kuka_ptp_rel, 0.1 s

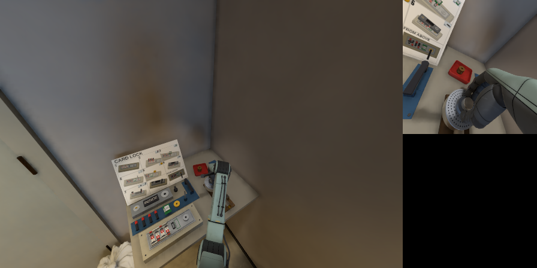R joints 17 25 93 10 -83 -16, 701 -139 969, -1 -1 -100, 100 1 -1, 37, tips 20 28 149, 31 84 150, 8 84 150, -13 48 79. Torso joints 710. Base. Camera 119 -9 1711, 84 -8 -54, -10 -100 0

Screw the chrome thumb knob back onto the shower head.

PTP_REL {A1 1.33, A2 1.58, A3 -2.74, A4 4.95, A5 -1.72, A6 -8.11}
